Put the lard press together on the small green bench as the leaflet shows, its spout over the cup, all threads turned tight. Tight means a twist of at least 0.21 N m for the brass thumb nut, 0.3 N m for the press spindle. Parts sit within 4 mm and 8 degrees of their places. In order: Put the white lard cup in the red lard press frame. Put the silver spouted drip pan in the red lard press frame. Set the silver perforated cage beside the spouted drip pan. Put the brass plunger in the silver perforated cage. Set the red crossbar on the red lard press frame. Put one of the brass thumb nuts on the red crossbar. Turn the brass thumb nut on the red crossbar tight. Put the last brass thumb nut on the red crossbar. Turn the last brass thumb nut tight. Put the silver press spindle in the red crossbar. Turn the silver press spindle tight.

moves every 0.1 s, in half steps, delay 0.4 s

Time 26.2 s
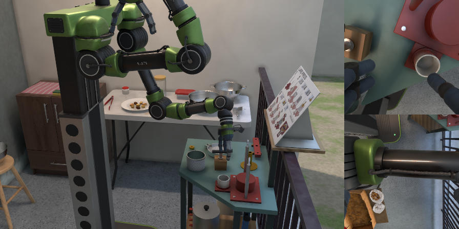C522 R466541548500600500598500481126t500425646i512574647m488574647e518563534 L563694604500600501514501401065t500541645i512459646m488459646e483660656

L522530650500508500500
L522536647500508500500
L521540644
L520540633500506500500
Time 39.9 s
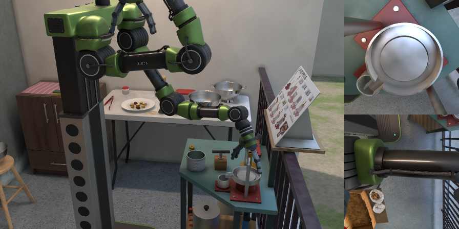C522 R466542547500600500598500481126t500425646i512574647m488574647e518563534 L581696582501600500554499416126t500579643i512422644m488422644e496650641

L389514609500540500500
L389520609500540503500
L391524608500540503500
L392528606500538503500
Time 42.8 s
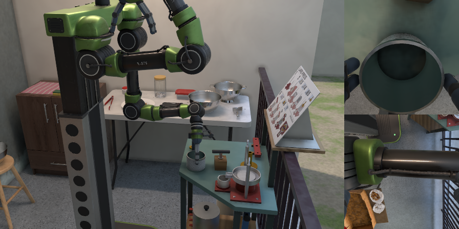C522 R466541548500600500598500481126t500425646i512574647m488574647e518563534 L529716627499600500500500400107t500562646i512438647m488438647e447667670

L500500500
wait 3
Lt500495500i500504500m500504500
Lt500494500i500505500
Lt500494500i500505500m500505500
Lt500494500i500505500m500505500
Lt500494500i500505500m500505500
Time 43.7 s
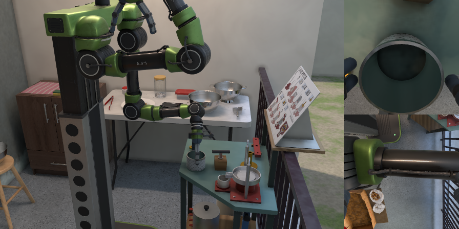C522 R466541548500600500598500481126t500425646i512574647m488574647e518563534 L529716627500600500500500400110t500564645i512437647m488437647e447667670

Lt500494500i500505500m500505500
Lt500499500i500505500m500505500
Lt500498500i500501500m500501500
Lt500489501i500507501m500507501
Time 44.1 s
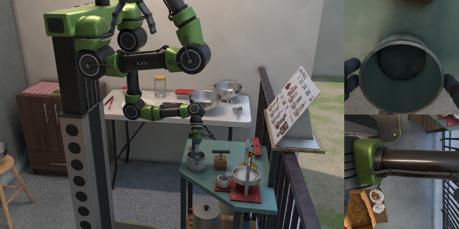C522 R466541548500600500598500481126t500425646i512574647m488574647e518563534 L529716627500600500500500400096t500556645i512443647m488443647e447667670

Lt500479500i500513501m500513501
L498496499t500473498i500519500m500519500
L498486499t500475498
L500470497t500475498i500521500m500521500
L509446484500498500500
L520426467500494500500
L528416436500490500500
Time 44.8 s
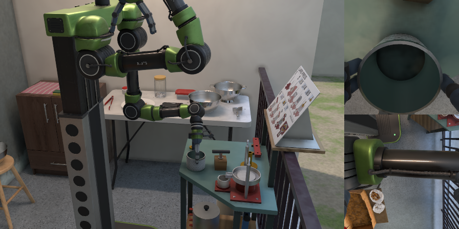C522 R466541548500600500598500481126t500425646i512574647m488574647e518563534 L529716627499600500500500400089t500552645i512446647m488445647e447667670

L532420409500486500500
L535430394500484500500
L541440390500482500500
L555444391500480500500
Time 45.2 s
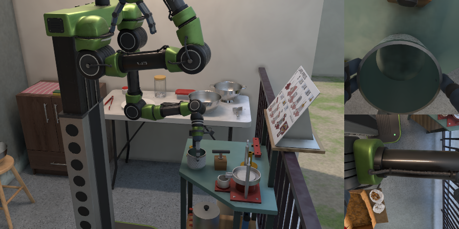C522 R466541548500600500598500481126t500425646i512574647m488574647e518563534 L531708624499600500502500400089t500552645i512446647m488445647e451667669

L568448394500478500500
L583450397498478499500
L595454404498478499500
L605458411498476499500
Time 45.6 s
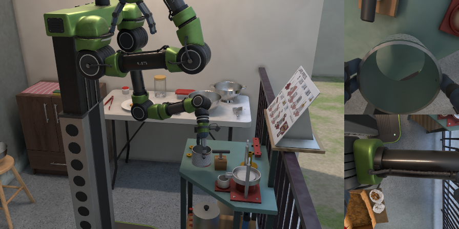C522 R466541548500600500598500481126t500425646i512574647m488574647e518563534 L537698608499600501511501401089t500552645i512446647m488445647e463666662

L614464423498476499500
L616470440500478500500
L615476457500480500500
L617482471500482497500
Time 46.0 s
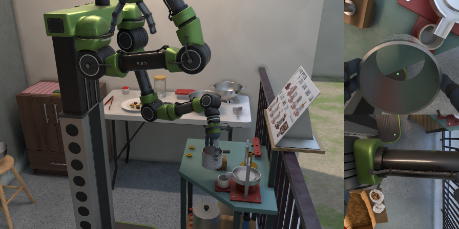C522 R466541548500600500598500481126t500425646i512574647m488574647e518563534 L550691592499600501522501403089t500552645i512446647m488445647e479661651

L615490477500482497500
L593500480500486497500
L565508484498490499500
L533508490498494499500
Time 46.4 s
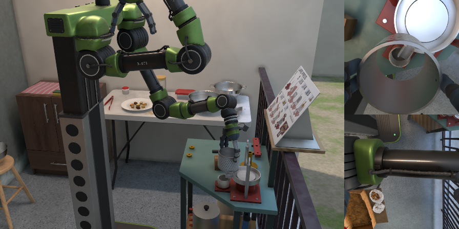C522 R466542547500600500598500481126t500425646i512574647m488574647e518563534 L569686582498600501534502406089t500552645i512446647m488445647e494652642

L512504497
hold
hold
hold
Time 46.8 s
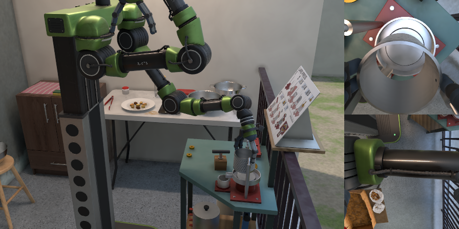C522 R466542547500600500598500481126t500425646i512574647m488574647e518563534 L583687579498600501541501409089t500552645i512446647m488445647e503644638

hold
hold
L499510504
L500524507501498498500
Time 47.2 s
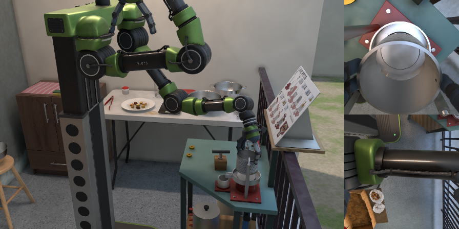C522 R466541548500600500598500481126t500425646i512574647m488574647e518562534 L584687578499600500542501409089t500552645i512446647m488445647e503644638

L501538508
L500542507
L499540504
L498536503
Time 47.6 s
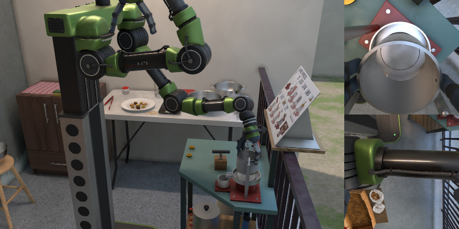C522 R466542547500600500598500481126t500425646i512574647m488574647e518563534 L584689578499600500542501409089t500552645i512446647m488445647e503644638

L499528502
L499522502
hold
hold
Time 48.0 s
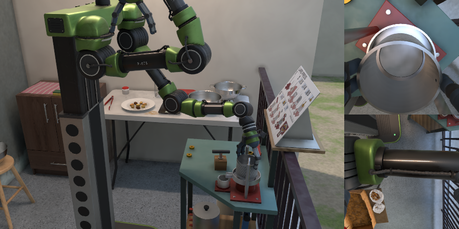C522 R466541548500600500598500481126t500425646i512574647m488574647e518563534 L585696579499600501543501410089t500552645i512446647m488445647e502645638

hold
hold
L496500502t500482499i500516500m500516500
Lt500494500i500505500m500505500
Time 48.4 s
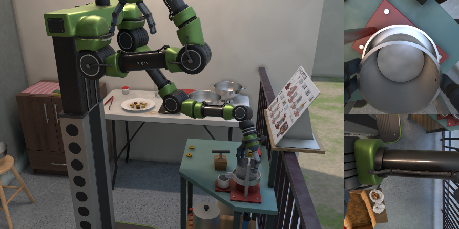C522 R466541548500600500598500481126t500425646i512574647m488574647e518563534 L585699579500600501543501410089t500552645i512446647m488445647e502645638

Lt500501500i500499500m500499500
Lt500502500i500498500m500498500
Lt500503500i500497500m500497500
Lt500503500i500496500m500496500
Lt500509500i500493500m500493500
L499498502t500507500i500496500m500496500
Lm500499500
hold
Lt500500501
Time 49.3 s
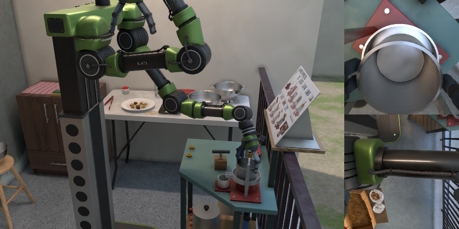C522 R466542548500600500598500481126t500425646i512574647m488574647e518563534 L585699579499600501543501410098t500556645i512442647m488441647e502645638

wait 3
L499496502
L498484503
L498464503
L498428503
L498396503
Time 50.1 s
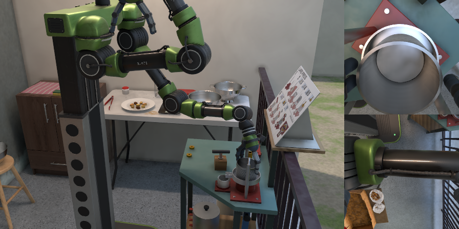C522 R466541548500600500598500481126t500425646i512574647m488574647e518563534 L585699579499600501543501410107t500562646i512439647m488439647e502645638

L499370504
L499362512
L502380534500496500500
L504412564500494500500
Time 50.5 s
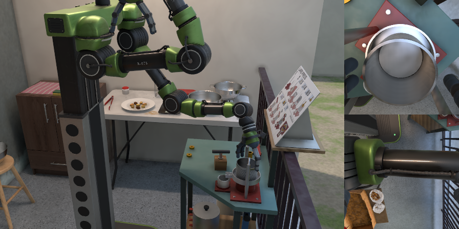C522 R466541548500600500598500481126t500425646i512574647m488574647e518563534 L585691579500600501543501410107t500562646i512439647m488439647e503645638

L511458598499490502500
L516496625499486502500
L519530637499484502500
L521552641500484500500
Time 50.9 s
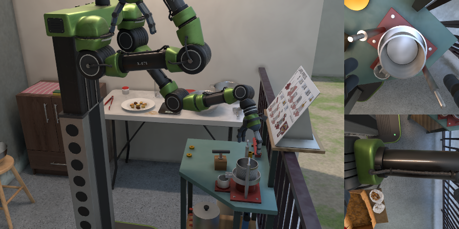C522 R466542547500600500598500481126t500425646i512574647m488574647e518563534 L585671583500600501544501410107t500562646i512439647m488439647e505643638

L524570637500484500500
L529580630500484500500
L533588623500484500500
L537594616501484498500
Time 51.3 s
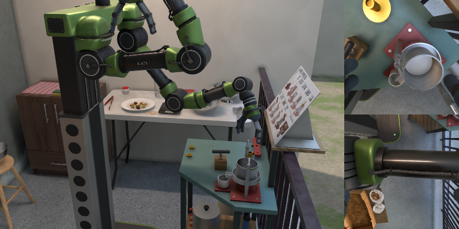C522 R466541548500600500598500481126t500425646i512574647m488574647e518563534 L588673602500600500551500414107t500562646i512439647m488439647e504647648

L540596606501484498500
L540594596500486497500
L536576575500488497500
L527556553
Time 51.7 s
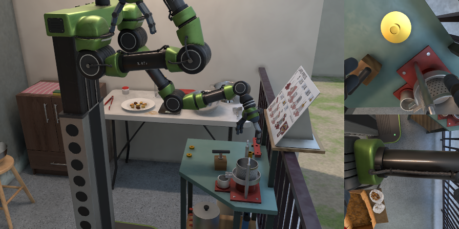C522 R466541548500600500598500481126t500425646i512574647m488574647e518563534 L593686622499600500558500418107t500562646i512439647m488439647e502651657

L515532529500494500500
hold
L501504506
hold
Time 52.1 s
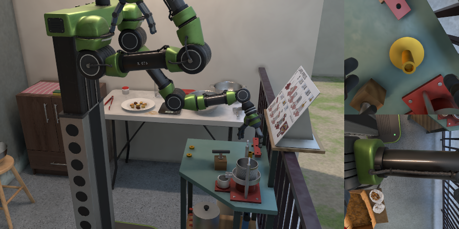C522 R466541548500600500598500481126t500425646i512574647m488574647e518563534 L600700635500600499563500423107t500562646i512439647m488439647e503651662

hold
hold
L496502492t500493500i500509500m500509500
L493508482501500498500t500489500i500512500m500512500
L489522464t500489500i500512500m500512500
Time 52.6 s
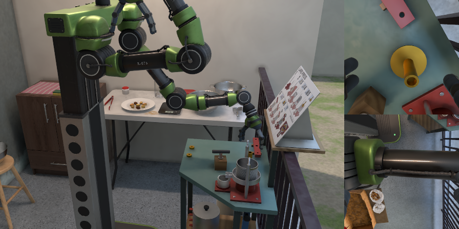C522 R466541548500600500598500481126t500425646i512574647m488574647e518563534 L601702637500600499565500424107t500562646i512439647m488439647e503650662

L486536452t500489500i500512500m500512500
L487548455t500489500i500512500m500512500
L490554470t500489500i500512500m500512500
L492548487t500489500i500512500m500512500
L496538495t500489500i500512500m500512500
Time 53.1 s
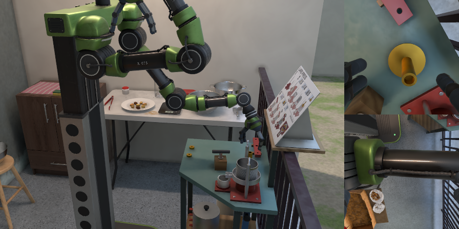C522 R466541548500600500598500481126t500425646i512574647m488574647e518563534 L600705633500600500565500424081t500550646i512452647m488452647e503651661

Lt500496500i500501500m500501500
L497510500t500493498i500505499m500505499
Lt500496500i500504500m500504500
Lt500494499i500505500m500505500
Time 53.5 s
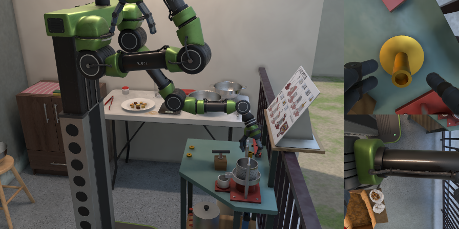C522 R466541548500600500598500481126t500425646i512574647m488574647e518563534 L599713629500600500565500424053t500537646i512466647m488466647e502651659

Lt500487497i500510498m500510498
Lt500497500i500502500m500502500
Lt500499501i500502501m500502501
Lt500499502i500503501m500503501
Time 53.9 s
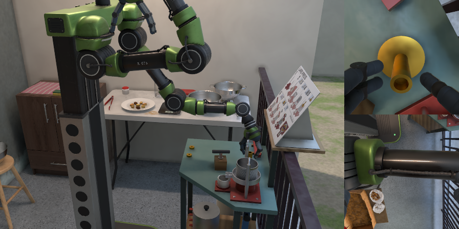C522 R466541548500600500598500481126t500425646i512574647m488574647e518563534 L599714629500600500564500424043t500531645i512471646m488471646e502651659

Lt500497501
Lt500495500i500505500m500505500
Lt500495500i500505500m500505500
Lt500495500i500505500m500505500
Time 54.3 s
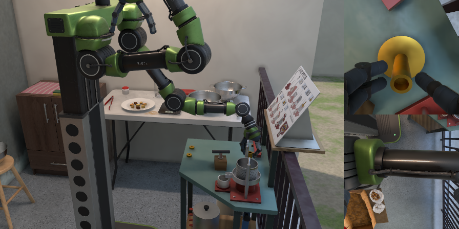C522 R466541548500600500598500481126t500425646i512574647m488574647e518563534 L599714629500600500564500424033t500526645i512475647m488475647e502651659

Lt500495500i500505500m500505500
Lt500500499i500505500m500505500
Lt500501500i500505500m500505500
Li500505500m500500499
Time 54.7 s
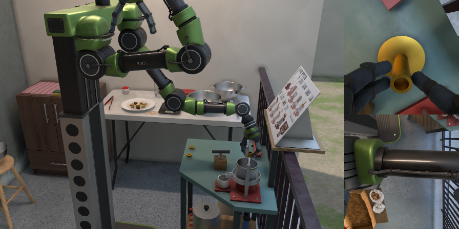C522 R466541548500600500598500481126t500425646i512574647m488574647e518563534 L599714629500600500564500424022t500520646i512481647m488481647e502651659

Lt500495499i500503499m500504499
Lt500483493i500510495m500512495
Lt500477490i500514494m500517494
Li500514494
L499488502t500480491i500514494m500516494
L498474503
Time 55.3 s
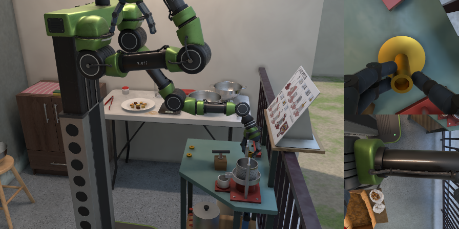C522 R466541548500600500598500481126t500425646i512574647m488574647e518563534 L599714629500600500565500424018t500520646i512486647m488484647e502651659

L491450508
L485418516t500478490i500516493m500519492
L475390523t500476488i500519491m500521490
L468364529t500473486i500521490m500523489
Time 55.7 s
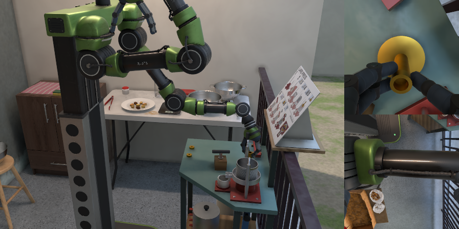C522 R466541548500600500598500481126t500425646i512574647m488574647e518563534 L599714629500600500564500424015t500518645i512487646m488485646e502651659

L465354523500502500500
L464354515t500474487
L471358495502502501500
L478362473502502501500
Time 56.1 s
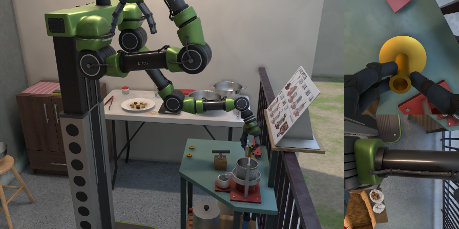C522 R466541548500600500598500481126t500425646i512574647m488574647e518562534 L597703631500600500565500424014t500517644i512487646m488485647e499653661

L483364447502504501500
L486366426
L484376408502504501500
L484386392502504501500
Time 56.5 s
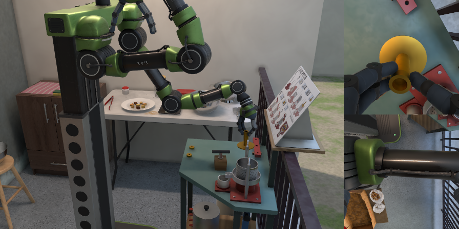C522 R466541548500600500598500481126t500425646i512574647m488574647e518563534 L592681633501600500564500423014t500517644i512487646m488485647e499653660

L481404380502506501500
L479422369502506501500
L480446361502506501500
L479468356502506501500
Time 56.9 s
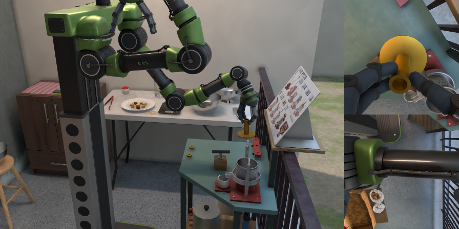C522 R466541548500600500598500481126t500425646i512574647m488574647e518563534 L590662622500600501562501422014t500517644i512487646m488485647e506647653

L478500360502506501500
L479532371
L483566400500504500500
L488590436
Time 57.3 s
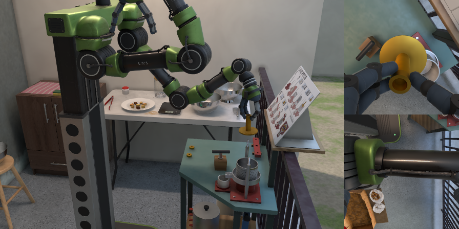C522 R466541548500600500598500481126t500425646i512574647m488574647e518562534 L587651601499600502560502420014t500517644i512487646m488485647e510640642

L493596470
L496582492
L498556503
L498528503
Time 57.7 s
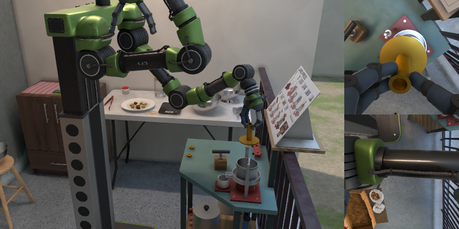C522 R466542547500600500598500481126t500425646i512574647m488574647e518562534 L584656581499600503558504418014t500517644i512487646m488485647e508638634

hold
hold
Lm500524488
hold
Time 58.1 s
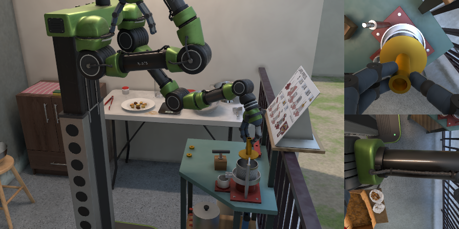C522 R466541548500600500598500481126t500425646i512574647m488574647e518562534 L584669579499600503558503418014t500517644i512487646m488485647e505641635

hold
hold
L496492505
hold
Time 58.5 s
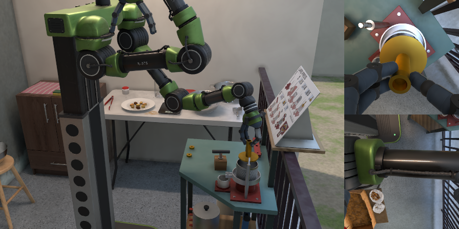C522 R466542547500600500598500481126t500425646i512574647m488574647e518562534 L584671579499600503557503418014t500517644i512487646m488485646e504642635

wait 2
L498504503500500503500
L499516504502500507500
L499528504501500508500
L499534504
L498536503
L498536503
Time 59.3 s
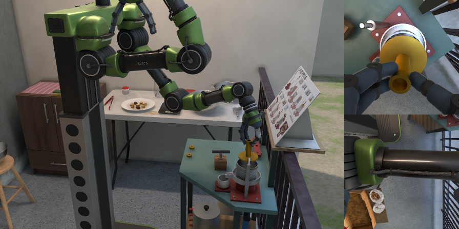C522 R466542547500600500598500481126t500425646i512574647m488574647e518562534 L584671579498600503557504418014t500517644i512487646m488485646e505642635

L496540502
L496546502
L496556502
L499562502
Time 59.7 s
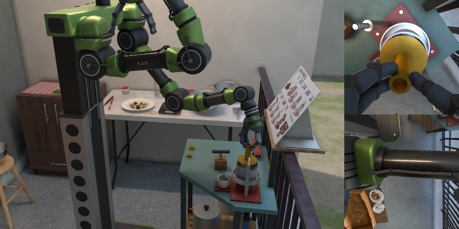C522 R466542547500600500598500481126t500425646i512574647m488574647e518562534 L584677579495600504557506418014t500517644i512487646m488485646e505642636

L499558502
L498550503
L498536503
L496524502
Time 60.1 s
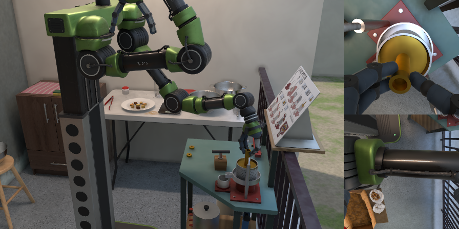C522 R466542547500600500598500481126t500425646i512574647m488574647e518562534 L584685579495600504557506418014t500517644i512487646m488485646e503643637

hold
Lt500475488m500525488
hold
hold
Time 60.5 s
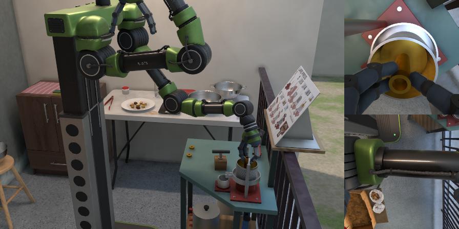C522 R466542547500600500598500481126t500425646i512574647m488574647e518562534 L584694579495600504557506418014t500517644i512487646m488485646e503644637

L499500502t500481492i500516493m500519492
Lt500493498i500506498m500507498
Lt500501500i500499500m500499500
L498500503t500502500i500498500m500498500
Lt500503500i500497500m500497500
Lt500504500i500496500m500496500
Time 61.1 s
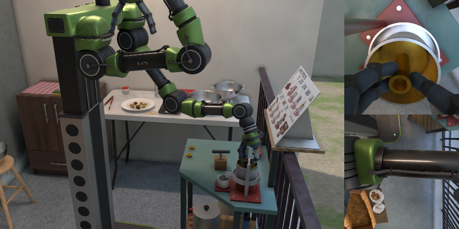C522 R466541547500600500598500481126t500425646i512574647m488574647e518563534 L584695579495600504557506418015t500517644i512487646m488485647e503644637

Lt500513500i500484500m500486499
Lt500513500
Lt500508501m500490500
hold
hold
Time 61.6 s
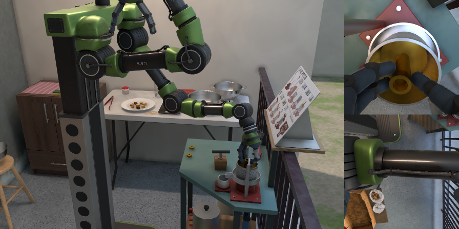C522 R466542547500600500598500481126t500425646i512574647m488574647e518563534 L584695579495600504557506418024t500522645i512482646m488480647e503644637

hold
hold
hold
L499496502
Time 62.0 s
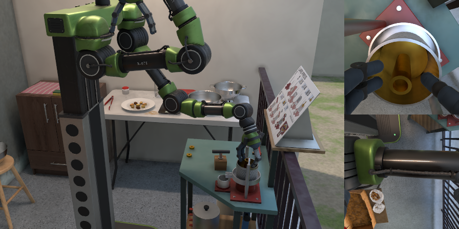C522 R466542547500600500598500481126t500425646i512574647m488574647e518563534 L584695579495600504557506418047t500532646i512469646m488468647e503644637

L498482503
L498462503
L498428503
L498396506
L499376522500496500500
L499376544498490499500
L500398580497484498500
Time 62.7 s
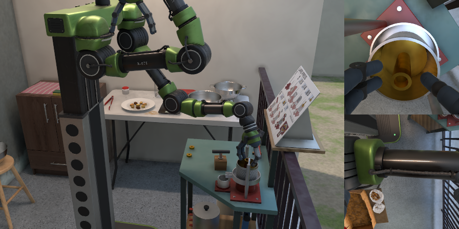C522 R466542547500600500598500481126t500425646i512574647m488574647e518563534 L584691580495600504557506418047t500532646i512469646m488468647e503644637

L499428610497476498500
L500466636495472496500
L500494648496468495500
L500518653496468495500
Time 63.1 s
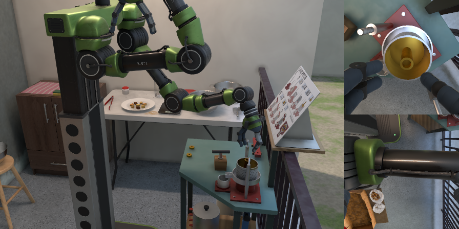C522 R466542547500600500598500481126t500425646i512574647m488574647e518563534 L584673584496600502561504421047t500532646i512469646m488468647e504643638

L498534652496466495500
L499546650496468495500
L500554646498468493500
L507560643498468493500
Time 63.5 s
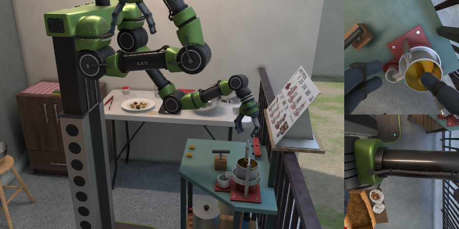C522 R466541548500600500598500481126t500425646i512574647m488574647e518563534 L585669606498600499573501431047t500532646i512469646m488468647e500650649

L515564639498468493500
L524568637499470494500
L531570634499470494500
L539572630499470494500
